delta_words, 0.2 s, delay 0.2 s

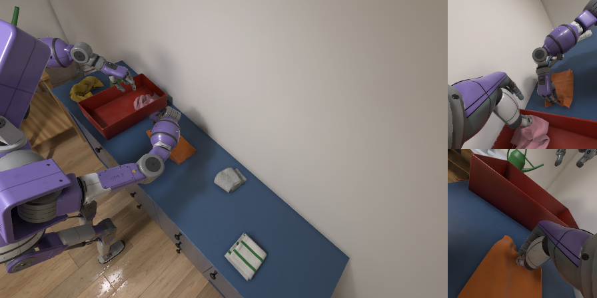R -198 984 723, 0 100 0, -71 0 70, 0, tips 14 35 124, 18 52 125, 6 45 63, -10 43 56. L -330 797 803, 32 95 -2, -95 32 4, 25, tips 15 -19 124, 15 -75 125, 6 -43 74, -10 -40 66. Base. Camera 1000, 14 83 53, 99 -16 0

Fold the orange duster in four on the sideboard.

R right 1 up 9 near 1 tipaway 1 tipleft 1t502518494i502483493m500500500r500500500 L right 0t500500500i500500500m500500500r500500500
